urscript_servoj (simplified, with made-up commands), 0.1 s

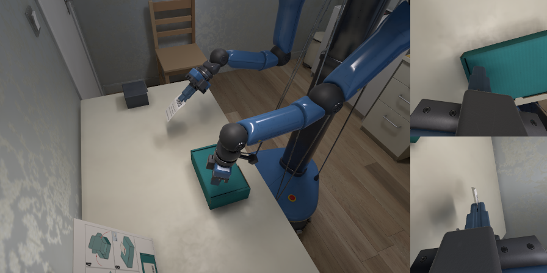R joints 16 -11 118 12 -52 -92, 534 -307 189, 82 -6 -57, 54 -25 81, 0. L joints -14 39 54 5 -85 -33, 667 49 129, 12 -12 -99, -73 -69 0, 0. Torso joints 759. Base. Camera 989 362 825, -45 -51 -73, -76 65 1
right: servoj([0.2803, -0.1922, 2.0534, 0.2158, -0.9151, -1.6122])
right: rq_move(254)
left: servoj([-0.2433, 0.6880, 0.9438, 0.0926, -1.4867, -0.5711])
left: rq_move(255)
set_torso([0.759])
set_base([0.000, 0.000, 0.0000])

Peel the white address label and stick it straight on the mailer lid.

right: servoj([0.0969, -0.2097, 2.0543, 0.0341, -0.8654, -1.4027])
right: rq_move(255)
